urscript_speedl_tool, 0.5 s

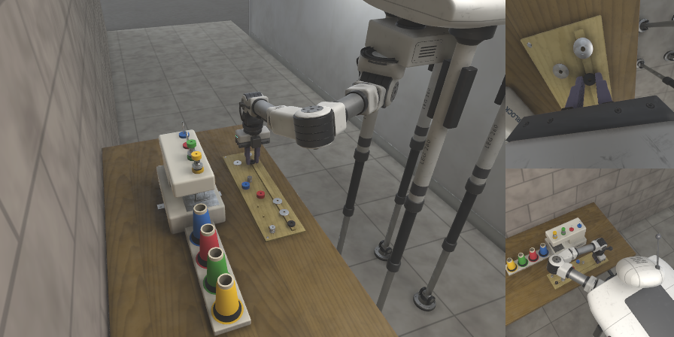R 0 747 1097, -1 100 0, 95 1 33, 21. Base. Camera 775, 0 58 81, 100 0 0

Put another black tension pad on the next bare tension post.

speedl(in_tool([-0.031, -0.089, -0.126, 0.00, 0.00, 0.00]), a=5)
rq_move(255)
set_base([0.000, 0.000, 0.000])
